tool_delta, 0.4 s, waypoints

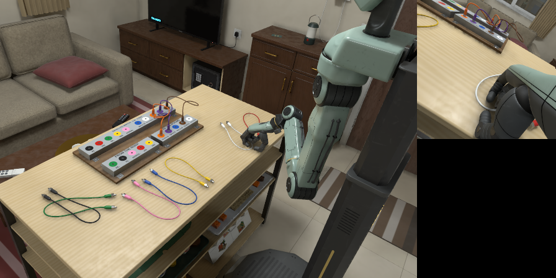R 289 934 1258, -12 99 -12, -82 -4 57, 10, tips 23 36 127, 24 77 131, 8 52 89, -13 48 80. Base. Camera 931, 5 58 81, 100 -9 0

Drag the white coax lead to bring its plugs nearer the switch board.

R499501505500500500492t500504501i501491500m500500500r500500500
